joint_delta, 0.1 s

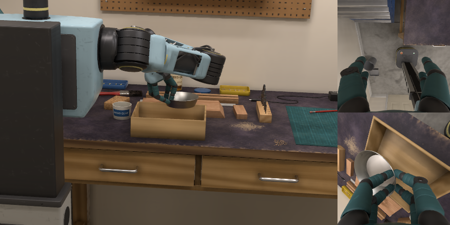R joints 65 49 -68 101 -129 101 101, 531 -293 117, 22 -34 -92, -50 77 -40, 0, tips 18 -7 129, 19 6 130, -19 6 130, -19 -6 130. L joints 120 63 -91 108 -68 110 -42, 410 275 339, 0 0 -100, 0 -100 0, 112, tips 19 66 131, 19 -66 131, -19 -66 131, -19 66 131. Torso joints 734. Camera -1311 -427 646, 95 6 -30, 8 -100 3

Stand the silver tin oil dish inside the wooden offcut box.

R456493477463459444524500t501523485i500464472m499462469r499537470
